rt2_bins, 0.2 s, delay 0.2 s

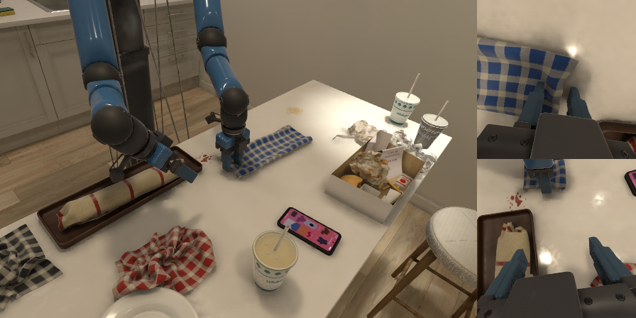R 563 -286 1042, 7 62 -78, 100 -1 9, 94. L 564 -76 938, 3 5 -100, -11 -99 -5, 36. Base. Camera 1043 -650 1560, -49 61 -63, 73 67 9

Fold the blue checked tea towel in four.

0 128 128 128 128 128 128 0 128 128 125 128 128 128 156 128 128 128
